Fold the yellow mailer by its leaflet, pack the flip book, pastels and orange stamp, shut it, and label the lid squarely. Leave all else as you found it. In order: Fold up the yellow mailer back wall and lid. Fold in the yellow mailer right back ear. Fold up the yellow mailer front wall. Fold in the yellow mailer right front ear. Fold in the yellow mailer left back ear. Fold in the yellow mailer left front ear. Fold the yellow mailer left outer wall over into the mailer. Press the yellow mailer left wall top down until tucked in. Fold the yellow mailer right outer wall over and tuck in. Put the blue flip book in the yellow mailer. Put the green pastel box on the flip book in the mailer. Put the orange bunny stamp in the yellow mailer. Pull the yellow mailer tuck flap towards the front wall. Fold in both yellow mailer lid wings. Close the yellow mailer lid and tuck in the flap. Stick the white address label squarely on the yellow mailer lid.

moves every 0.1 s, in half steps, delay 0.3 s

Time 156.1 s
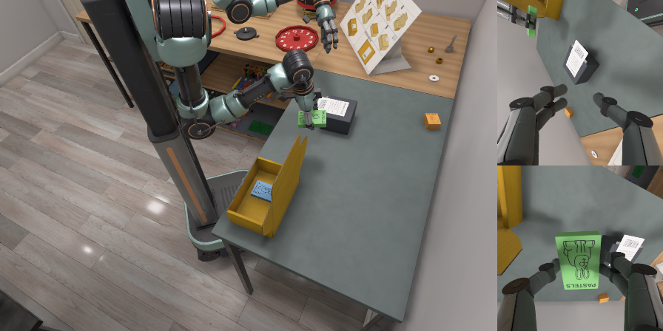C554 R533691431523596514513483598051t500465645i512533646m488533646e448661410 L561685515514567427488574566038t500528645i512473647m488473647e476647537

R437526438496514507500
R444532424492514509500
R451536417491514511500
R454538416491514511500
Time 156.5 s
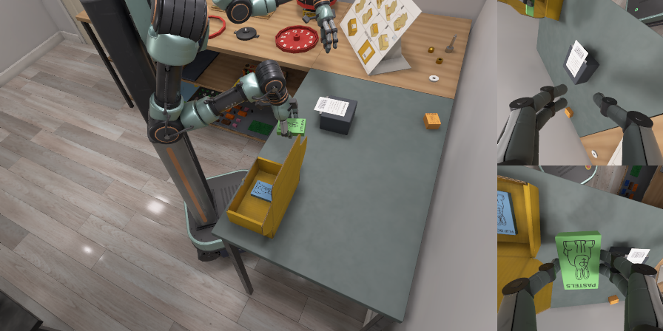C554 R516694423523596513522482596051t500465645i512533646m488533646e428656402 L561685515514567427488574566038t500528645i512473647m488473647e476647537

R452538415491514511500
R454536416491514511500
R453538418489514510500
R462546433490512508500
